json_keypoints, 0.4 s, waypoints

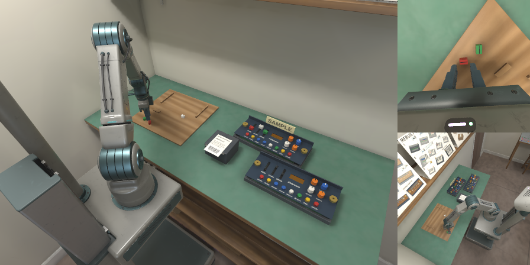R 429 326 62, 0 0 -100, 72 69 0, 27. Base. Camera -137 -483 820, 56 46 -69, 59 -81 -6
{"arm": {"points": [428.8, 326.0, 181.8, 411.7, 309.6, 61.9, 445.4, 342.0, 61.8]}, "base": [0.0, 0.0, 0.000]}

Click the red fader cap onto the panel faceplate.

{"arm": {"points": [428.4, 326.1, 143.3, 411.2, 309.9, 23.3, 445.0, 342.2, 23.2]}, "base": [0.1, 0.0, 0.000]}
